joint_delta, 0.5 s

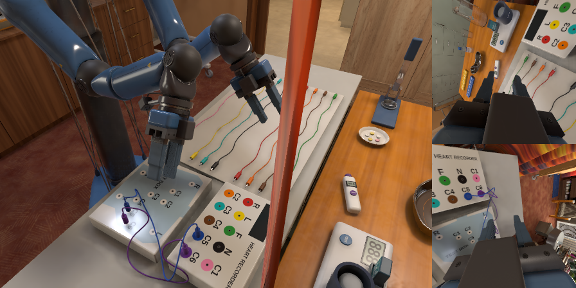R joints -15 47 70 -39 -104 -17, 714 -181 247, 29 -55 -78, 22 -76 61, 43. L joints -12 41 86 -14 -90 -57, 747 128 259, 61 12 -78, -69 -39 -60, 43. Torso joints 682. Base. Camera 1088 -371 677, -56 50 -66, 68 73 -1

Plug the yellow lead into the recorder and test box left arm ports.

R502500500501501499500 L498501498499500501500 B448601527
